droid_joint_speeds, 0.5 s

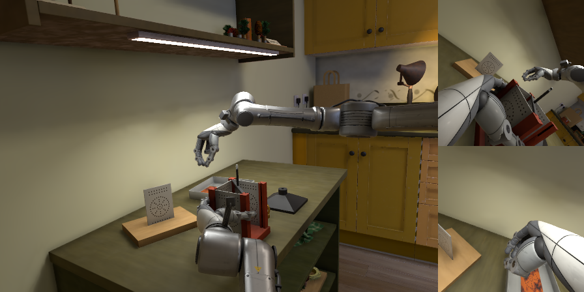R joints 77 35 -57 62 60 -57 49, 897 -137 157, 7 27 -96, 100 -1 7, 7, tips 17 41 133, 25 64 134, 6 64 134, -11 43 70. L joints 29 35 -40 109 35 -19 97, 665 21 102, 5 -99 -13, -100 -5 0, 104, tips 9 8 132, 25 -119 130, 7 -114 134, -11 -116 130. Torso joints 665. Base. Camera 205 597 409, 64 -75 -19, -77 -64 -6

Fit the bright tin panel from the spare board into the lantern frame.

[0.22, -0.43, -0.06, -0.28, -0.28, -0.15, 0.56, 0.85, -0.001, -0.012, 0.003, 0.000, 0.004, 0.003, 0.002, 0.006, 0.003, 0.000, 0.001, 0.004, 0.00, 0.00, 0.00, 0.00, 0.00, 0.00, 0.00, 0.10, 0.000, 0.000, 0.000, 0.000, 0.000, 0.000, 0.000, 0.000, 0.000, 0.000, 0.000, 0.000, -0.001, 0.000, 0.000, 0.000]
